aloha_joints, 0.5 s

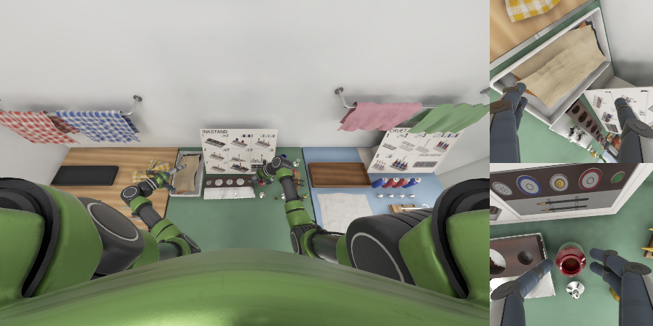R joints -7 -1 84 40 -80 91, 446 -101 39, 0 0 -100, 1 -100 0, 54, tips 0 -36 145, 12 35 146, -12 35 146. L joints 51 -7 93 74 -87 83, 435 369 127, 47 -32 -83, 64 -53 56, 126, tips 0 75 145, 12 -74 147, -12 -74 147. Torso joints 773. Base. Head 0 63. Camera 96 1 959, 46 0 -89, 0 -100 0
[0.896, -0.129, 1.617, 1.298, -1.523, 1.450, 1.00, 0.000, 0.075, 0.145, 0.012, -0.074, 0.147, -0.012, -0.074, 0.147, -0.130, -0.012, 1.467, 0.706, -1.404, 1.590, 0.43, 0.000, -0.036, 0.145, 0.012, 0.035, 0.146, -0.012, 0.035, 0.146, 0.773, 0.000, 0.000, 0.000, 0.002, 1.093]

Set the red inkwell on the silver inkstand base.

[0.896, -0.129, 1.617, 1.298, -1.523, 1.450, 1.00, 0.000, 0.075, 0.145, 0.012, -0.073, 0.146, -0.012, -0.074, 0.147, -0.131, -0.008, 1.443, 0.709, -1.387, 1.578, 0.36, 0.000, -0.031, 0.145, 0.012, 0.030, 0.146, -0.012, 0.030, 0.146, 0.773, 0.000, 0.000, 0.000, 0.002, 1.093]
